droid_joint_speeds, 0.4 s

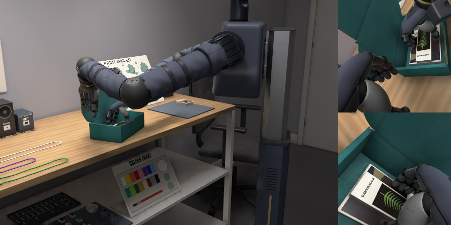R joints 69 17 -94 91 32 -76 88, 564 1 896, 0 0 -100, 100 -6 0, 66, tips 15 6 124, 21 88 126, 4 88 126, -13 87 122, -27 86 110. L joints 63 46 -60 90 88 -66 -28, 580 180 1012, 0 0 -100, -46 89 0, 62, tips 15 -9 124, 21 -85 125, 4 -85 125, -12 -86 122, -28 -88 109. Torso joints 766. Base. Camera -120 1450 1418, 28 -92 -28, -96 -29 -1

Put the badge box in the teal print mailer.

[0.24, 0.26, 0.13, 0.41, 0.25, -0.22, -0.08, 0.32, 0.000, 0.000, 0.000, 0.000, 0.000, 0.000, 0.000, -0.004, 0.000, 0.000, 0.000, 0.000, 0.000, 0.000, 0.000, 0.00, 0.00, 0.00, 0.00, -0.01, 0.00, 0.01, 0.35, 0.000, 0.000, 0.000, 0.000, 0.000, 0.000, 0.000, 0.000, 0.000, 0.000, 0.000, 0.000, 0.000, 0.000, 0.000, 0.001, 0.000, 0.000, 0.000]
